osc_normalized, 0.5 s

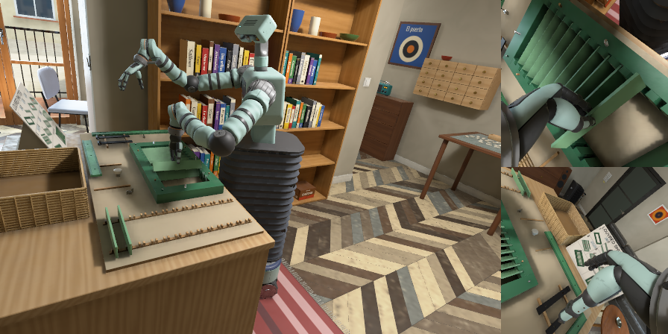R 613 -25 300, 0 0 -100, 70 72 0, 81, tips 13 -10 103, 18 89 104, 3 90 105. L 369 277 80, -20 60 -77, -41 66 62, 1, tips 12 -31 104, 20 -44 105, 5 -46 105. Base. Camera 261 1429 600, -15 -90 -40, -99 11 13

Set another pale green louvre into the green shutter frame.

[0.000, 0.000, 0.000, 0.000, 0.000, 0.000, -1.00, 0.000, 0.000, 0.000, 0.000, 0.000, 0.000, 0.000, 0.000, 0.000, -0.022, 0.034, -0.046, 0.012, 0.004, -0.009, 1.00, 0.000, 0.000, 0.000, 0.000, 0.000, 0.000, 0.000, 0.000, 0.000, 0.000, 0.000, 0.000]
